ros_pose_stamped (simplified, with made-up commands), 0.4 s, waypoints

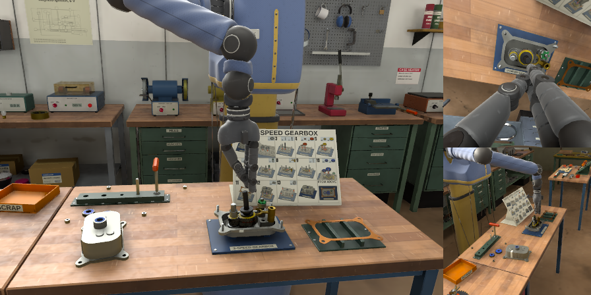R 826 -164 186, -1 6 -100, -24 97 6, 0, tips 0 23 176, 15 30 192, -15 30 192. Base. Camera 1659 -272 552, -95 6 -31, 6 100 2
pose: {position: {x: 0.8261, y: -0.1639, z: 0.1856}, orientation: {x: 0.123, y: -0.992, z: -0.032, w: 0.002}}
gripper: {position: 0.0000}
thumb: {thumb_x: 0.0000, thumb_y: 0.0226, thumb_z: 0.1757}
index: {index_x: 0.0152, index_y: 0.0298, index_z: 0.1918}
middle: {middle_x: -0.0152, middle_y: 0.0303, middle_z: 0.1918}
base: {forward: 0.0000, left: 0.0000, turn_left: 0.000}

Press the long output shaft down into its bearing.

pose: {position: {x: 0.8154, y: -0.1690, z: 0.1773}, orientation: {x: 0.123, y: -0.992, z: -0.032, w: 0.002}}
gripper: {position: 0.0002}
thumb: {thumb_x: 0.0000, thumb_y: 0.0463, thumb_z: 0.1560}
index: {index_x: 0.0152, index_y: 0.0197, index_z: 0.1906}
middle: {middle_x: -0.0152, middle_y: 0.0161, middle_z: 0.1902}
